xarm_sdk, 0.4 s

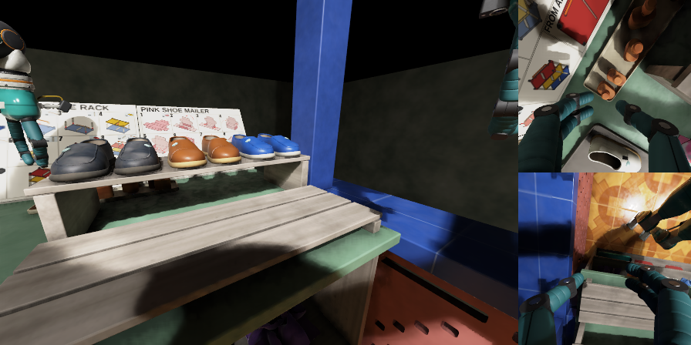R 377 -252 204, 0 1 -100, -68 74 1, 59, tips 0 -39 146, 12 37 147, -12 37 147. L 611 509 122, 6 3 -100, -50 -86 -6, 31, tips 0 24 145, 12 -24 147, -12 -23 147. Base. Head 0 15. Camera 190 0 203, 97 0 -26, 0 -100 0
right.set_servo_cartesian([376.6, -252.0, 204.1, 179.5, 0.2, -137.4])
right.set_gripper_position(397)
right.move_thumb(0.0, -38.7, 145.9)
right.move_index(11.5, 37.5, 146.6)
right.move_middle(-11.5, 37.2, 146.5)
left.set_servo_cartesian([611.5, 509.0, 122.2, -176.7, -2.1, -30.5])
left.set_gripper_position(208)
left.move_thumb(0.0, 24.4, 145.3)
left.move_index(11.5, -23.6, 147.0)
left.move_middle(-11.5, -23.5, 147.1)
base.move(0.0, 0.0, 0.0)
head.move(0.0, 15.0)

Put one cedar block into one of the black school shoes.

right.set_servo_cartesian([376.4, -251.9, 204.3, 179.5, 0.2, -137.4])
right.set_gripper_position(398)
right.move_thumb(0.0, -38.4, 145.8)
right.move_index(11.5, 38.1, 146.6)
right.move_middle(-11.5, 36.9, 146.6)
left.set_servo_cartesian([608.8, 508.9, 110.0, -176.6, -2.2, -30.5])
left.set_gripper_position(205)
left.move_thumb(0.0, 23.6, 145.0)
left.move_index(11.5, -23.5, 147.0)
left.move_middle(-11.5, -23.4, 147.1)
